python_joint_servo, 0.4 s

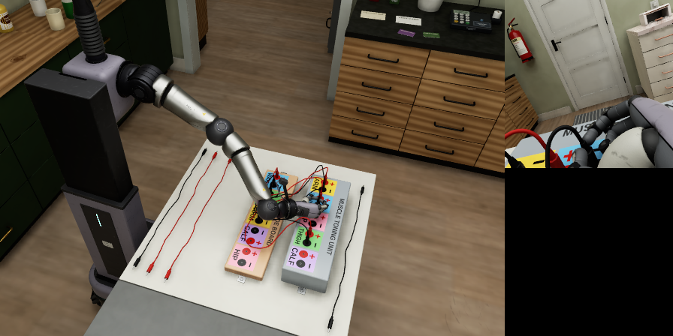R joints 5 69 15 38 -9 70 142, 50 -774 101, 91 -25 -33, -26 -96 0, 1, tips 16 27 91, 16 45 90, 6 36 58, -8 34 52. Torso joints 824. Base. Camera -942 -895 1185, 68 25 -69, 35 -94 1
arm.servo_j([0.085, 1.202, 0.257, 0.660, -0.153, 1.224, 2.485])
arm.gripper.move(0.001)
arm.move_thumb(0.016, 0.027, 0.091)
arm.move_index(0.016, 0.045, 0.090)
arm.move_middle(0.006, 0.036, 0.058)
arm.move_ring(-0.008, 0.034, 0.052)
torso.move(0.824)
base.move(0.000, 0.000, 0.000)

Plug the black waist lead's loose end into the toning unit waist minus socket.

arm.servo_j([0.411, 1.392, 0.099, 0.920, -0.391, 1.345, 2.434])
arm.gripper.move(0.010)
arm.move_thumb(0.015, 0.023, 0.091)
arm.move_index(0.015, 0.055, 0.091)
arm.move_middle(0.006, 0.036, 0.061)
arm.move_ring(-0.008, 0.034, 0.054)
